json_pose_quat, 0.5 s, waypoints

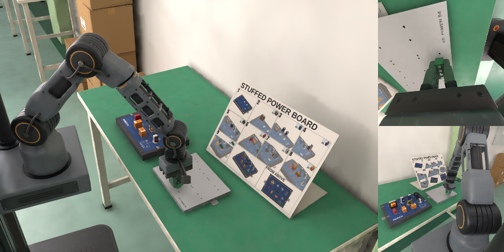R 444 -213 850, 1 -1 -100, -99 -14 -1, 15. Base. Camera 132 -1048 1703, 32 75 -58, 92 -38 1
{"arm": {"position": [0.444, -0.213, 0.850], "rotation": [0.000, -0.754, 0.657, -0.005], "gripper": 0.015}, "base": [0.000, 0.000, 0.000]}

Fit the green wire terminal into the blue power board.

{"arm": {"position": [0.428, -0.120, 0.880], "rotation": [0.003, -0.750, 0.662, -0.005], "gripper": 0.000}}
